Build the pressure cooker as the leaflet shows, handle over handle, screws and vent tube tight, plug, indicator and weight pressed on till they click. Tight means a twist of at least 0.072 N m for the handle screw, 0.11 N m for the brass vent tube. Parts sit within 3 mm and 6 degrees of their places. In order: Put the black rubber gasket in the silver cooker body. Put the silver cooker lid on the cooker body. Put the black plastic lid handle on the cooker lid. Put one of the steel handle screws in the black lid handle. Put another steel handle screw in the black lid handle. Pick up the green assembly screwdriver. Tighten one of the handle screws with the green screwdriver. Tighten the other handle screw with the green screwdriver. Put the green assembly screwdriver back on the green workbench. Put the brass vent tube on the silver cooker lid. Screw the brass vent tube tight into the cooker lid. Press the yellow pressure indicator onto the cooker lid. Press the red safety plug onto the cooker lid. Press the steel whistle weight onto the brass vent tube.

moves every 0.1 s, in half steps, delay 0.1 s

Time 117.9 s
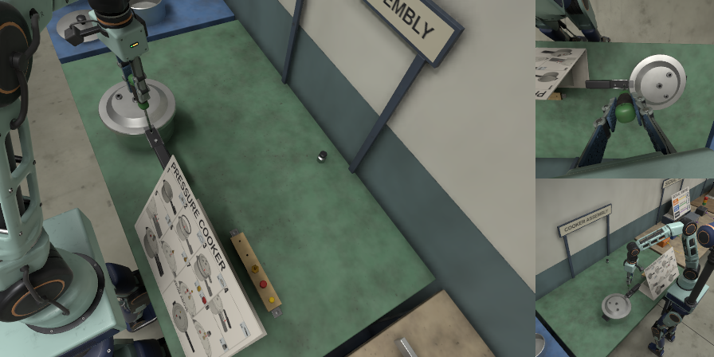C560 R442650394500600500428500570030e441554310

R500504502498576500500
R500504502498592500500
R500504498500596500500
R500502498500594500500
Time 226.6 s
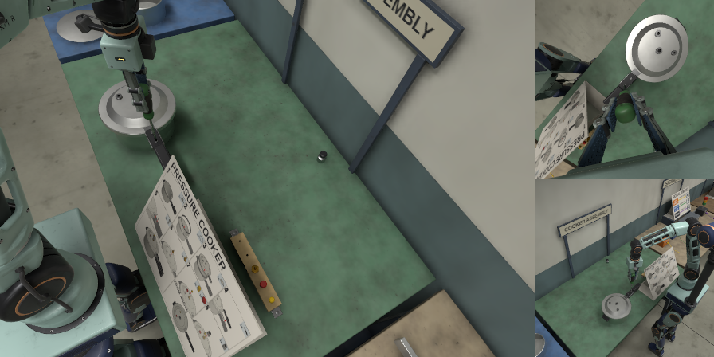C560 R446650386500600500510500599030e435551305

R500502500500594500500
R500502502498596500500
R502500502498594502500
R502502498500594502500
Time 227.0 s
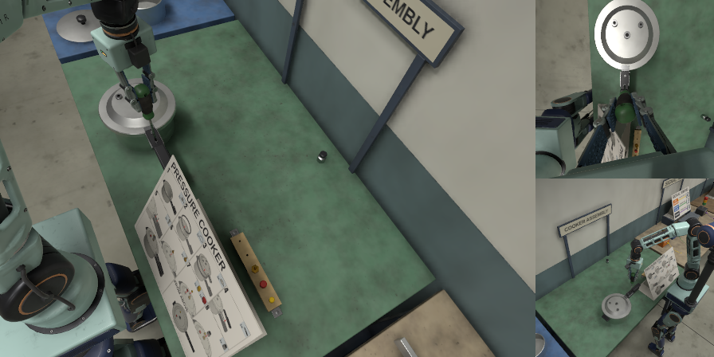C560 R446650387501600500573500568030e434551305

R500502498500594500500
R500500498500594500500
R500500500498594500500
R500500500498594500500
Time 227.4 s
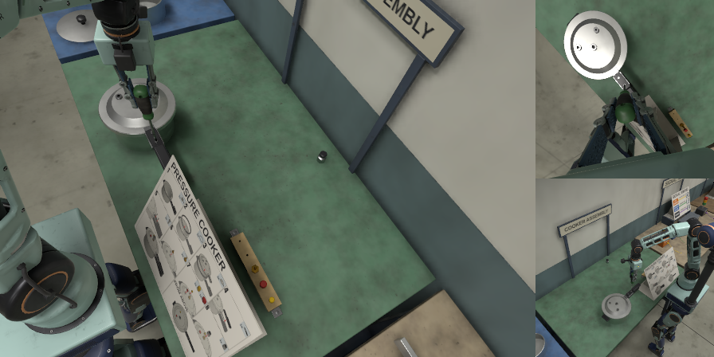C560 R446650386500600500600500504030e433551305

R500502498500594500500
R500502498500594500500
R500500500498594500500
R498500500498594500500
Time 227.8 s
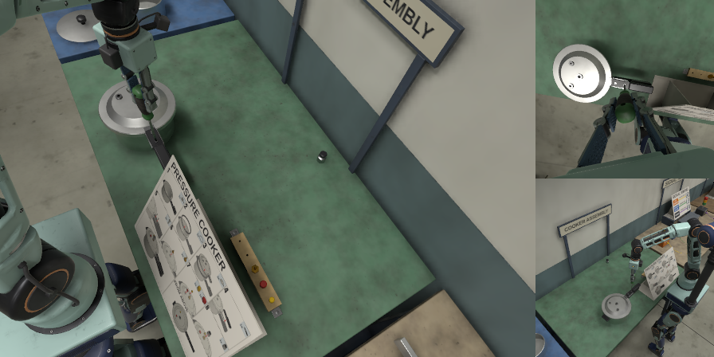C560 R446650386500600500578500437030e432551305

R498502498500594500500
R498502498500594500500
R502502498500596502500
R502502500498594502500
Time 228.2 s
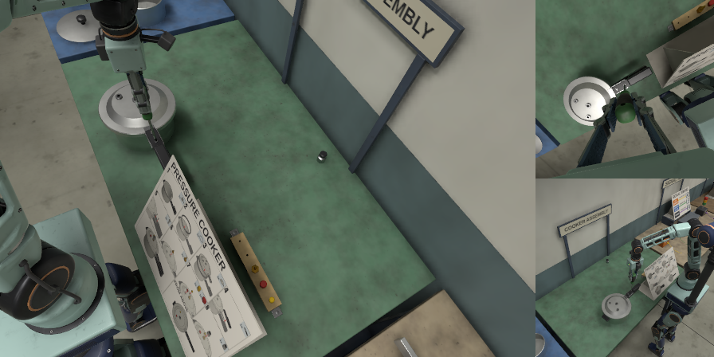C560 R446650386501600500517500402030e430551305

R498502500498594500500
R498500500498594500500
R498500498500594500500
R498502498500582500500
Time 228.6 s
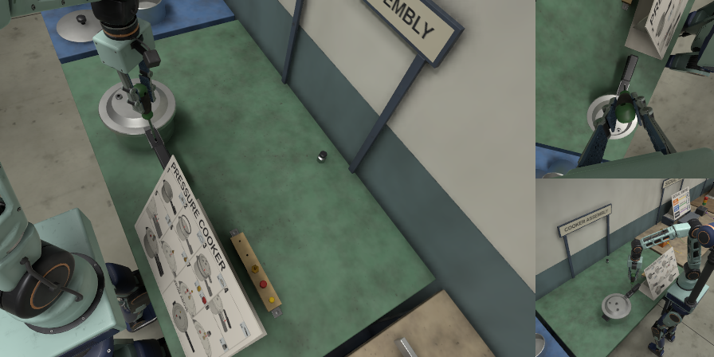C560 R446650386500600500449500414030e430551305

R498502498500548500500
hold
hold
R500494500
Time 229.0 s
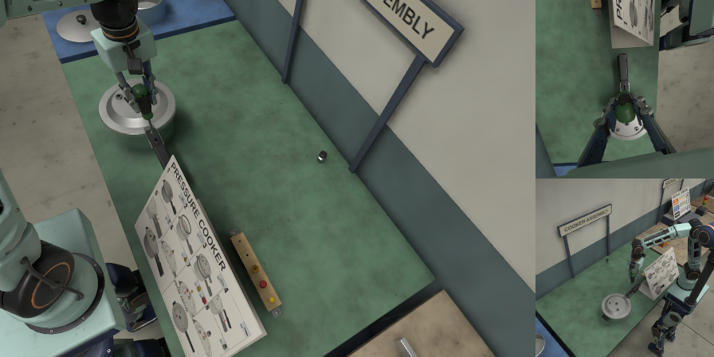C560 R446650386500600501425501433030e429551305

R498490502498492500500
R500490502498452500500
R502496502500410500500
R504500501502392502500
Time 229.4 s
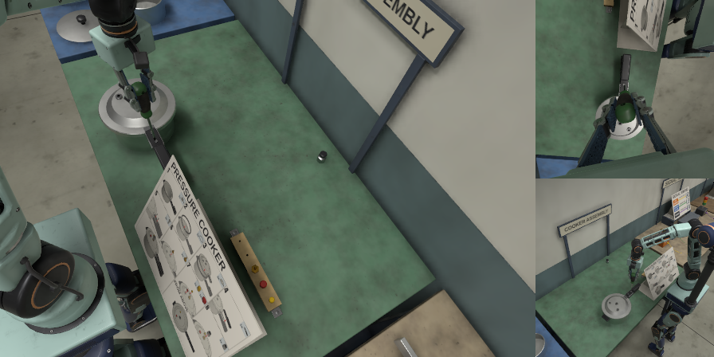C560 R446648386500600500444500417030e429551305

R502500500502386502500
R500498502500388500500
R502498502500388500500
R500500502500388500500
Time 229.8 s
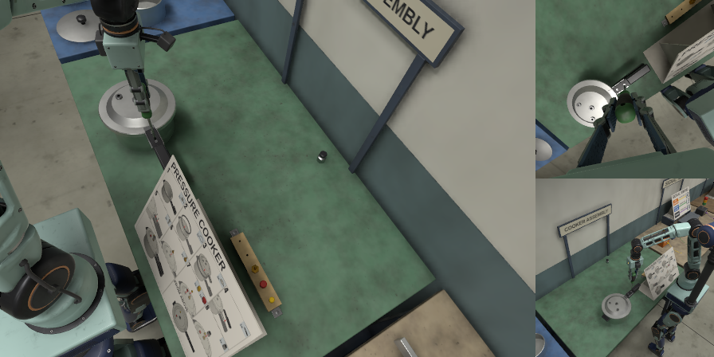C560 R446648386500600500526500403030e430551305

R502500498502388500500
R500500498502386500500
R500500502500388500500
R499500504500388500500
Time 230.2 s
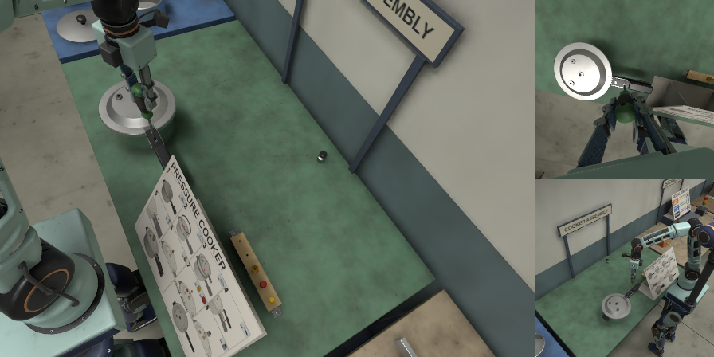C560 R446648386500600500590500456030e431551304

R497500504500386500500
R498498500500388500500
R500498498502388500500
R500500498502386500500
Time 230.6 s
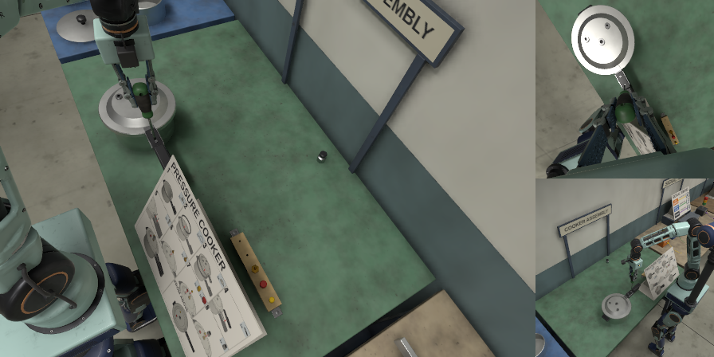C560 R446648386500600500592500540030e433551305

R498500500500386500500
R500498502500388500500
R500500502500388500500
R499500496502386500500
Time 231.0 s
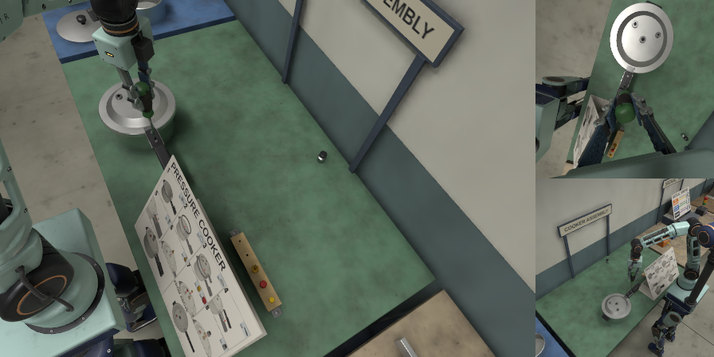C560 R446648387500600500530500595030e434551304

R499500496502388500500
R498498500500386500500
R500500502500396500500
R500506502500434500500
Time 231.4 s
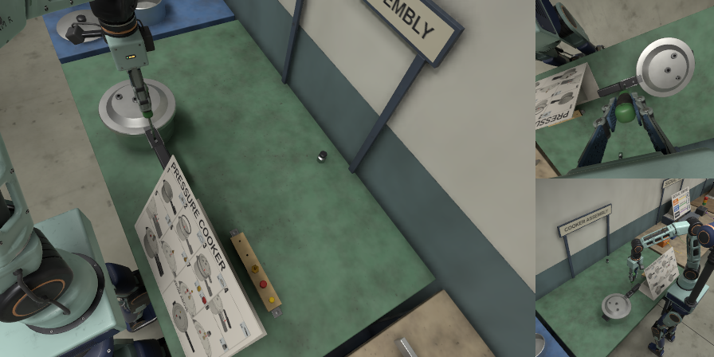C560 R446648386500600500448500586030e435551304

R500510498500476500500
R500508500
hold
hold
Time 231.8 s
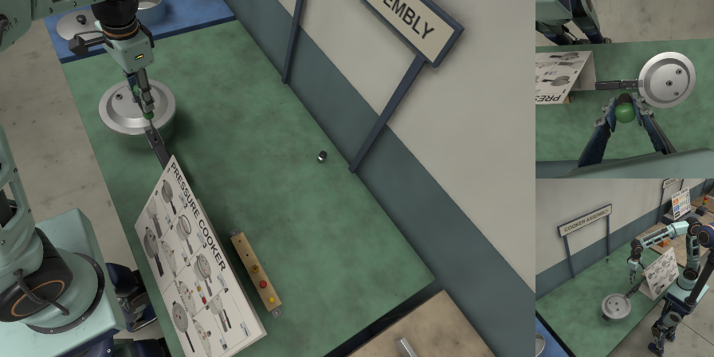C560 R446650386500600500432500574030e437551304

R498500500500498500500
hold
R502500500500506502500
R502502500500540502500
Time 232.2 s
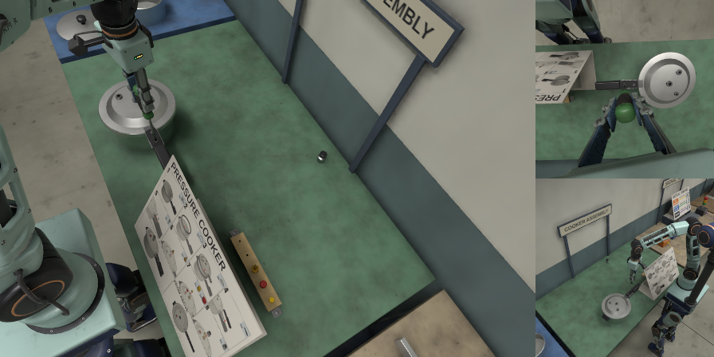C560 R446650386501600500432500574030e436551304

R498502500500576500500
R500502498500592500500
R500502500500594500500
R502502502498594502500
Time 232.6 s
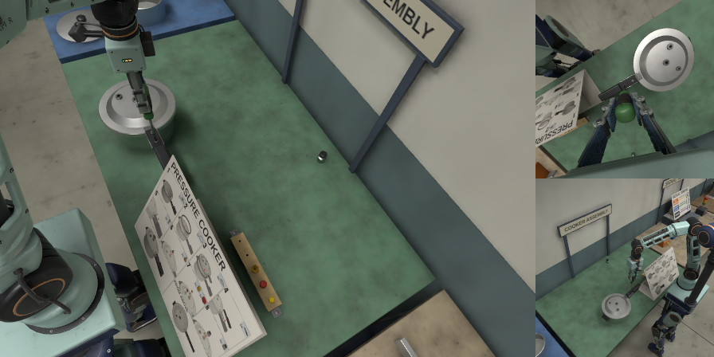C560 R446650386500600501473500596030e435551304

R500500502498594500500
R500502502498596500500
R500502498500594500500
R500502500500594500500
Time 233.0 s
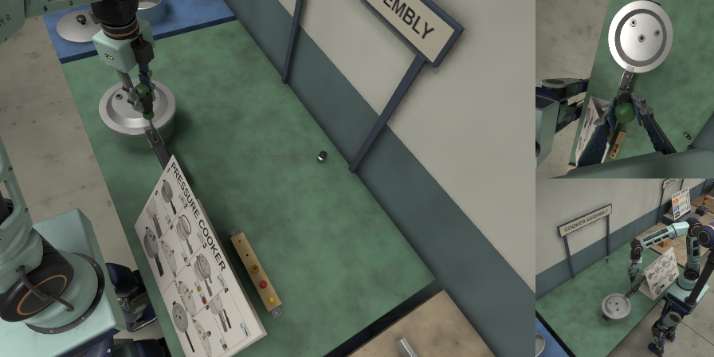C560 R446650386501600500551500586030e434551305

R500502500500594500500
R504500503498594502500
R502500498500596502500
R500500498500594500500
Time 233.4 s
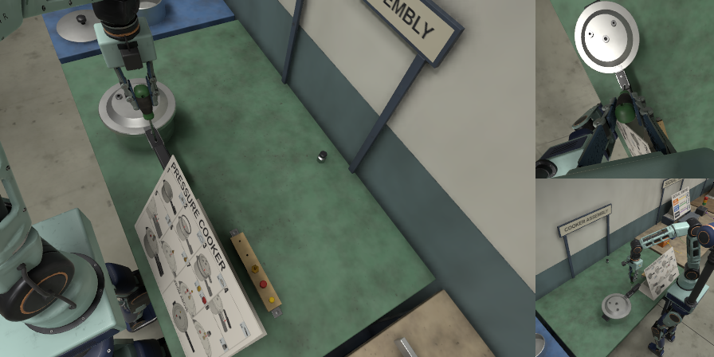C560 R446650387500600500595500532030e433551305

R496500497500594498500
R500502500498594500500
R502500500498596502500
R502500498500594502500
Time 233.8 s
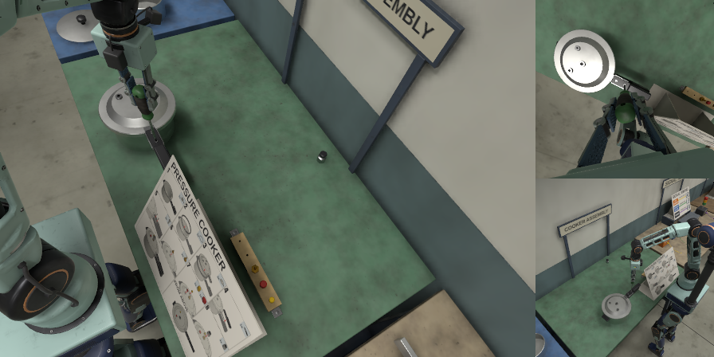C560 R446650386500600500593500462030e432551305

R498502498500596500500
R500502500498592500500
R498502500498594500500
R498500498500594500500
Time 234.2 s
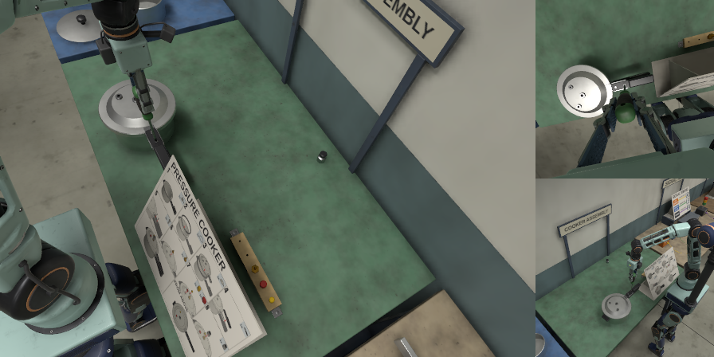C560 R446650386500600500545500411030e431551305

R498500498500596500500
R498502498500594500500
R500502500498596502500
R498500498500594500500
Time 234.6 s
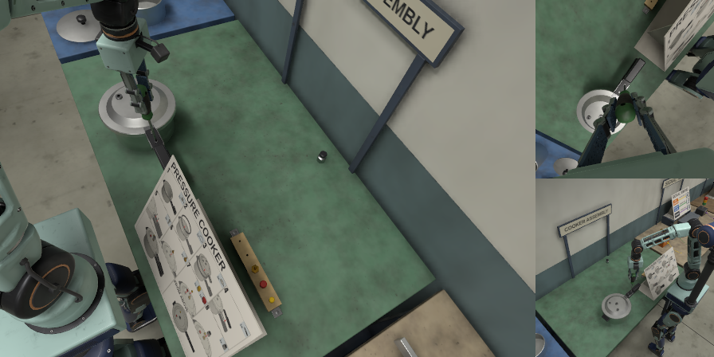C560 R446650386500600500474500403030e430551305

R498502498500592500500
R498502502498570500500
R502502502498532502500
hold
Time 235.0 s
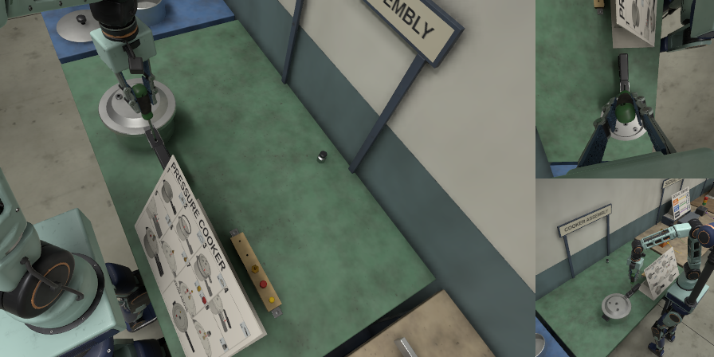C560 R446650386500600500426500433030e429551305

hold
R498500500500500500500
R498494500
R498490498500492500500
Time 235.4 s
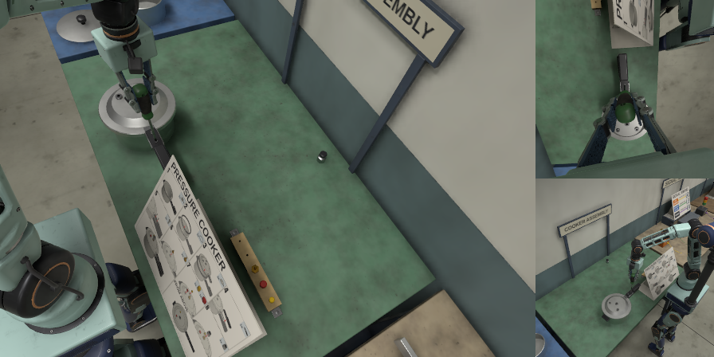C560 R446650386500600500425500434030e429551305

R498490498500452500500
R502494502500408500500
R502498502500388500500
R504500503500388502500
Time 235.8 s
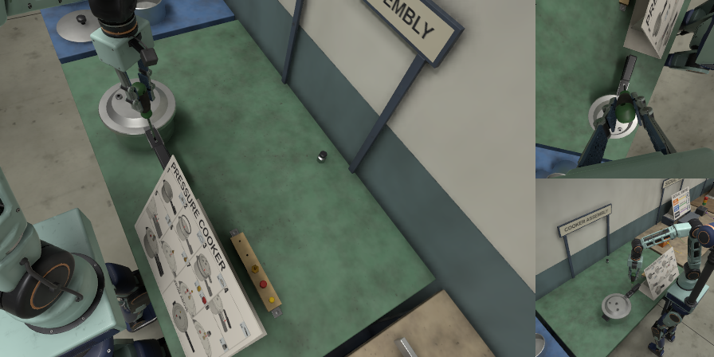C560 R446648386500600500463500407030e429551305

R504500499502386502500
R500500500502386500500
R500500502500388500500
R502500502500388500500
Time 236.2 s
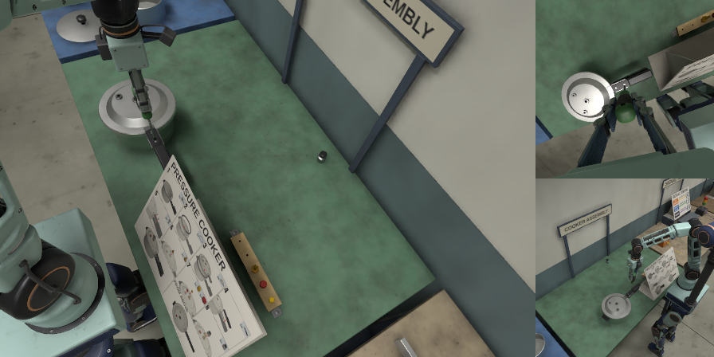C560 R446649386500600500546500411030e431551304

R500500502500388500500
R500500502500388500500
R498498502500386500500
R498500500502386500500
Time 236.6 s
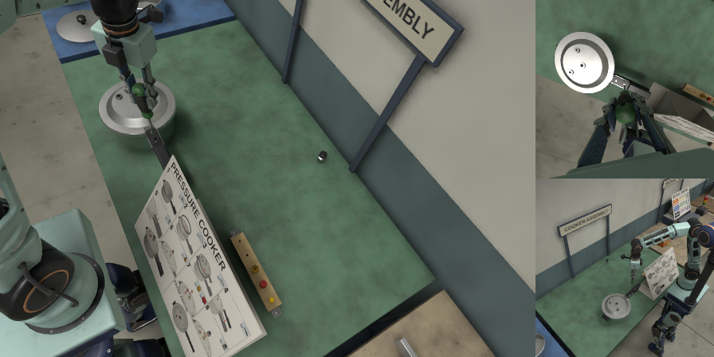C560 R446649386500600500597500476030e432551305

R500500498502386500500
R498498500500388500500
R500498502500388500500
R500500502500386500500
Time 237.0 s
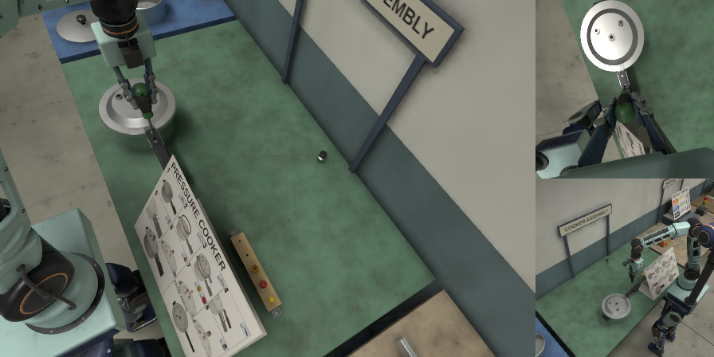C560 R446649386500600500581500558030e433551304

R498500500500386500500
R498500500500388500500
R499500496502386500500
R502500498502388502500
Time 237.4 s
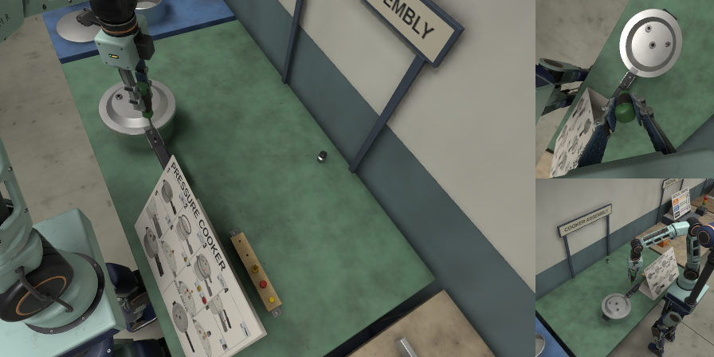C560 R446649386500600500508500600030e434551304

R500498500500388500500
R500500502500392500500
R500506500500434500500
R500510498
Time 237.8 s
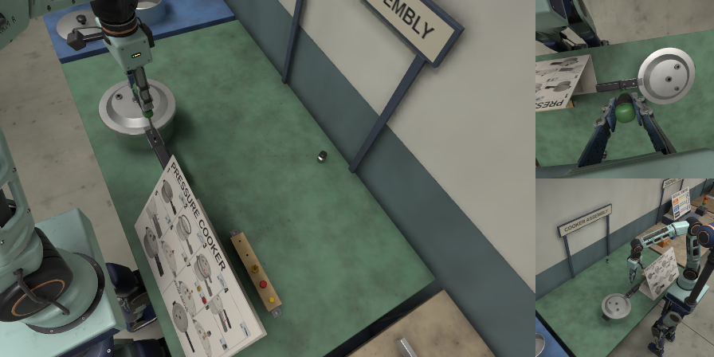C560 R446649386500600500435500576030e436551304

R498508500
R498502500500500500500
hold
hold
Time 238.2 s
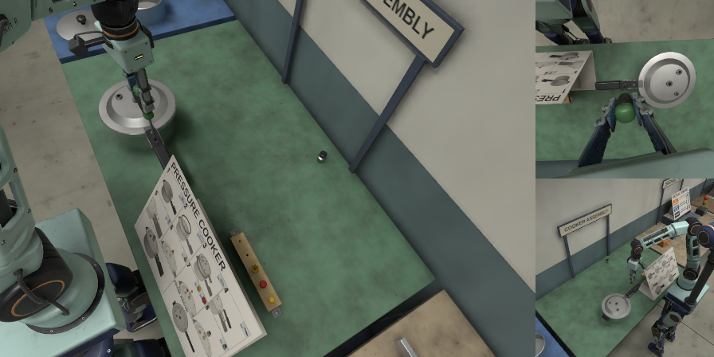C560 R446650386500600500432500573030e437551304

hold
R500500500
R502502500500520502500
R502502500500558502500
R498504500500584500500
R498502502498592500500
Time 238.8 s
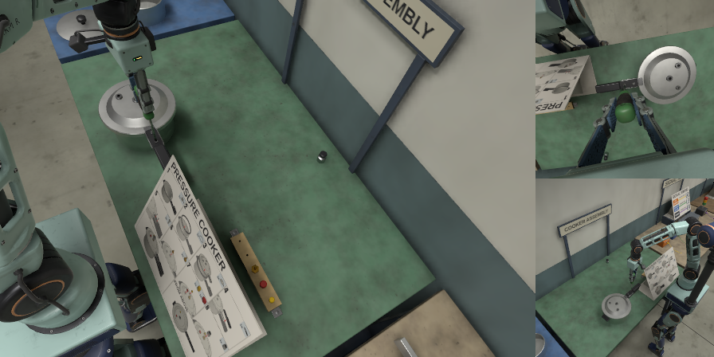C560 R446650386500600500448500585030e436551304

R500502502498592500500
R502502498500592502500
R500502500500592500500
R500502502498592500500
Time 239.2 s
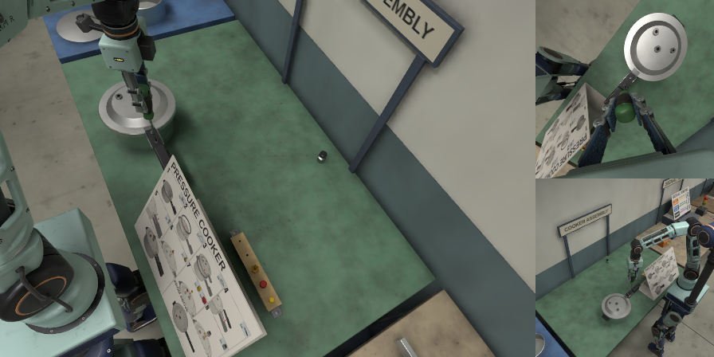C560 R446650386500600500515500599030e435551304

R500500502498592500500
R502500498500592502500
R500502498500592500500
R500502500498592500500
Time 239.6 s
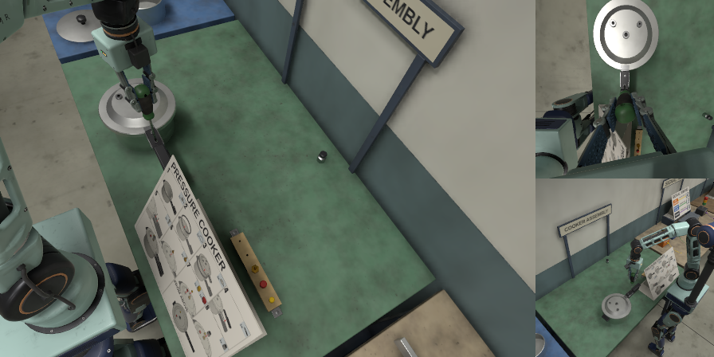C560 R446650386500600500575500566030e434551305

R500500500498590500500
R502500498500592502500
R500502498500594500500
R500502500498592500500
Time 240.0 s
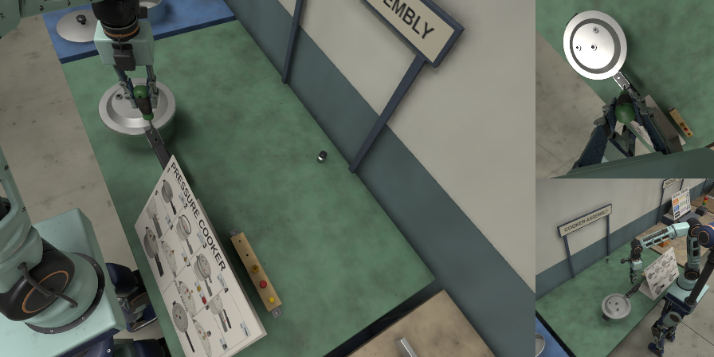C560 R446650386500600500600500502030e432551305

R498500500498590500500
R503502496500590502500
R498502498500592500500
R498500500498592500500
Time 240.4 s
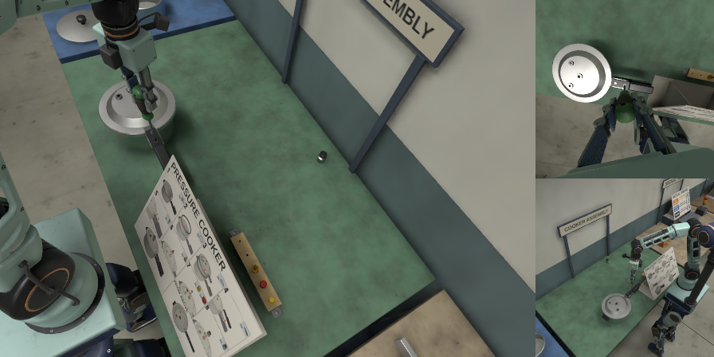C560 R446650386500600500578500438030e431551305

R498502500498592500500
R500502498500592502500
R500500498500592502500
R500500500500500500500
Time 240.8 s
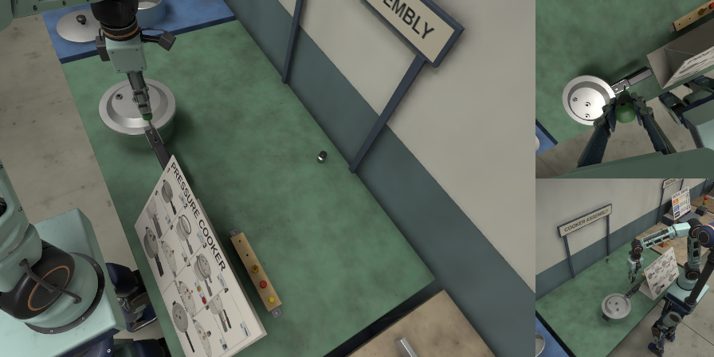C560 R446650386500600500520500402030e430551305

hold
hold
hold
hold
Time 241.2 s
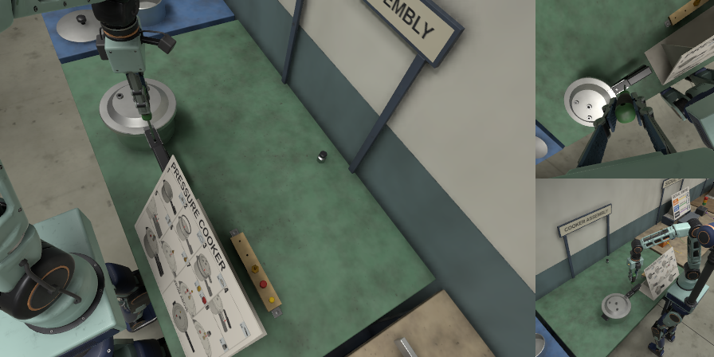C560 R446650386500600500520500402030e431551305

R500500500500502498500
R500500500500514498500
R500500500500524498500
R500500500500524498500
R500500500500518498500
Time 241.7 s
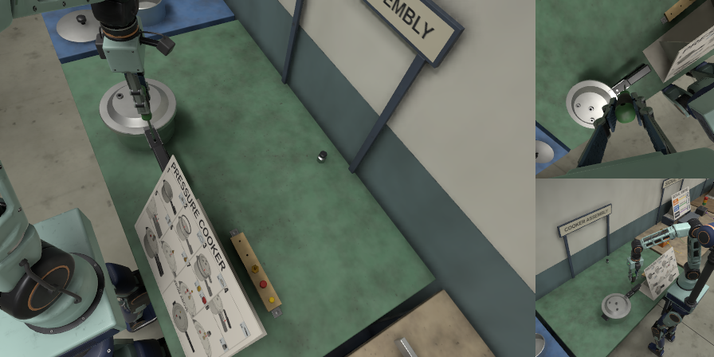C560 R446650386500600500510500401030e430551305

R500500500500512498500
R502500500500508500500
hold
R500500500500502498500
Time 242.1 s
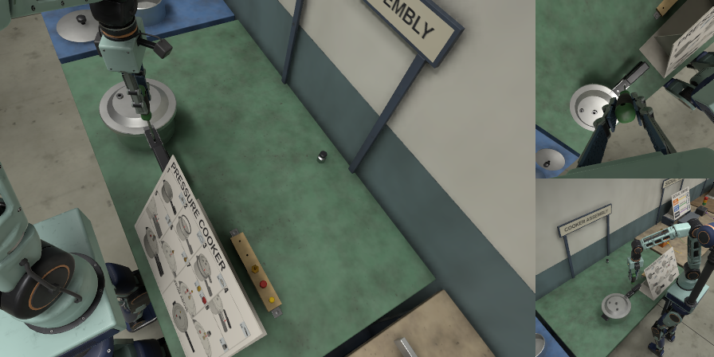C560 R446650386500600500500500400030e430551305

hold
hold
R502498500500496500500
R502496500500490500500
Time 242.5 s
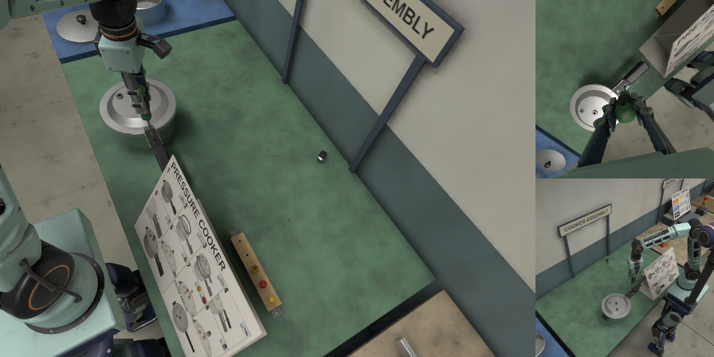C560 R446650386500600500500500400030e430551305

R502486500
R500480500
R500486500
hold
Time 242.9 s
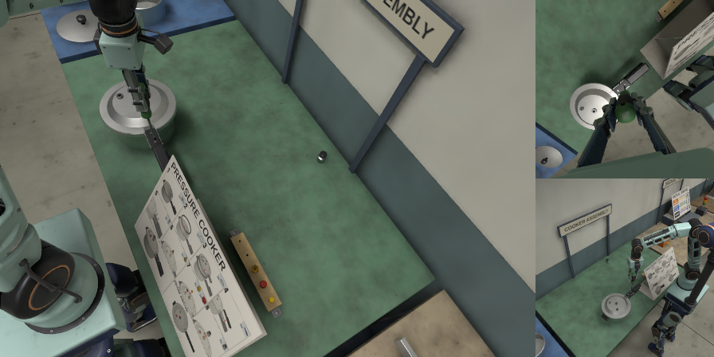C560 R446648386500600500504500400030e430551304

hold
hold
R502494500
R505488503500502500500
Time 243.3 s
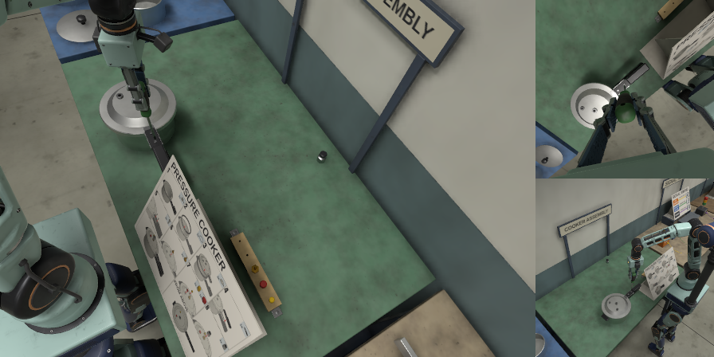C560 R446647386501600500504500400030e430551304

R523486509502508500500
R549488512505516503500
R575498520507524506500
R593512526509530506500
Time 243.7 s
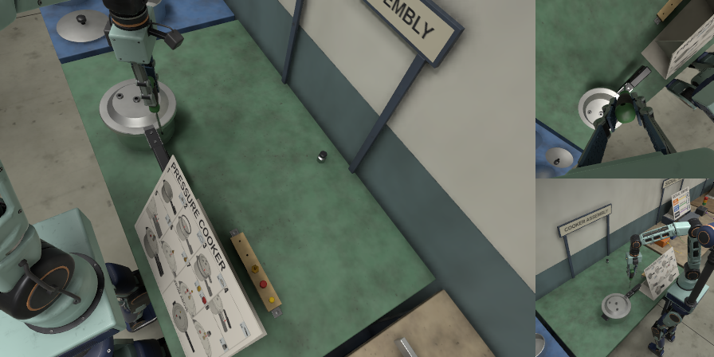C560 R453645388499600502496502400030e431551305

R604526530509534506500
R613536528511536508500
R610540529510536508500
R610540529510536508500
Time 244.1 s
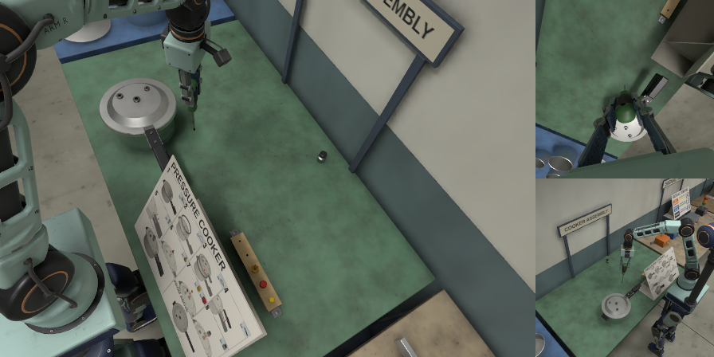C560 R476651394494599510470507405030e440555312

R608540533509534508500
R610540531508534510500
R608542529508536510500
R611542527510536512500
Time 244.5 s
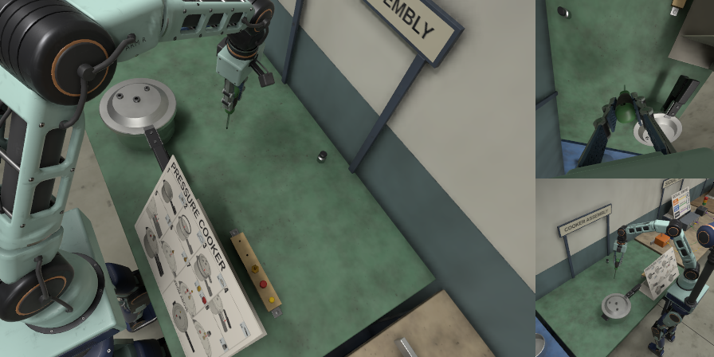C560 R500659400490598517446509416030e454563322

R610542531508534512500
R608544529508534512500
R601550527508532512500
R594556528506530511500
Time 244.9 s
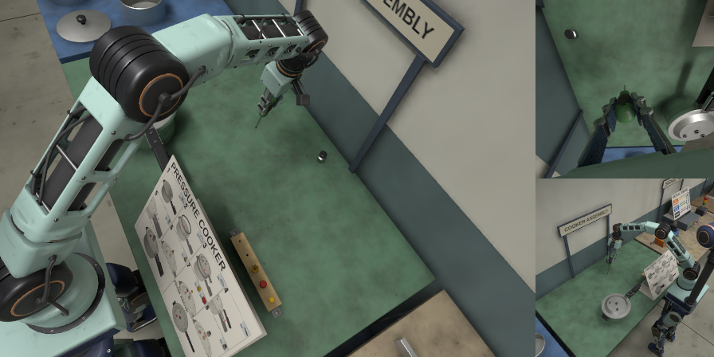C560 R521668406485596524428506431030e471578330

R585562524506528511500
R569562523504522509500
R546544516503516505500
R527530510503510503500
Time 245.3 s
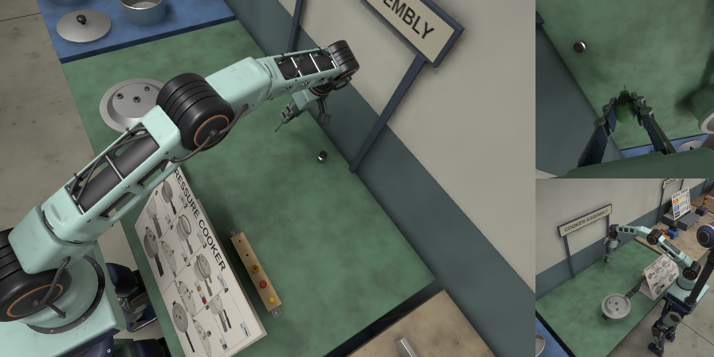C560 R541682411482593531414500448030e485600335

R513512505
R504502499502502500500
R500500500
hold
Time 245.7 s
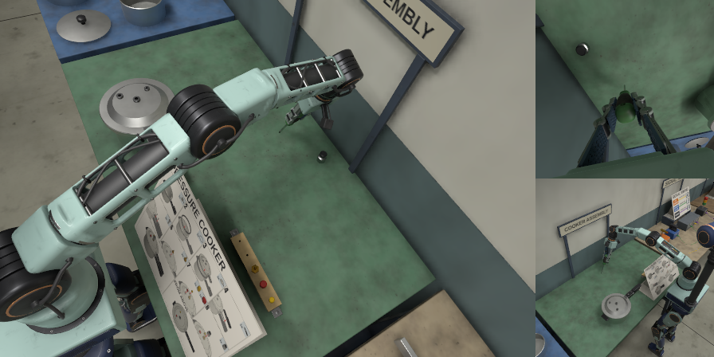C560 R544684412482593533413500452030e488606335

hold
R498504502498500500507
R500508498
R503516495
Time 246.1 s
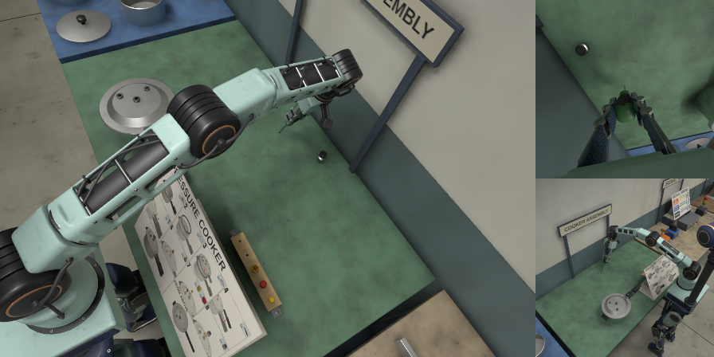C560 R544685412482593532413500451031e488606336

R506520491498500500500
R508522481495500497500
R514530470489500494500
R518540465485500493500
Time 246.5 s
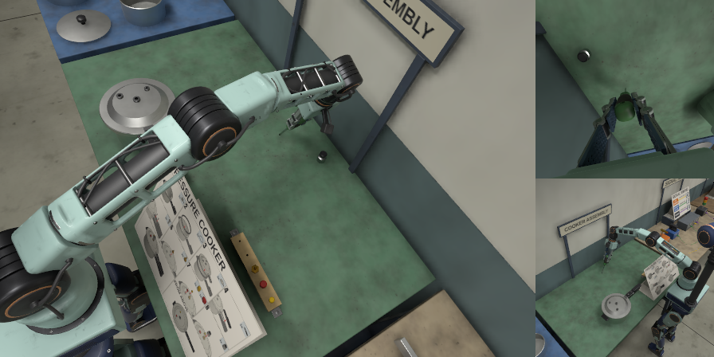C560 R546688408484594530412501452031e489607335

R523544460485500493500
R525540458485500493500
R521544459484500490500
R518550465484500490500
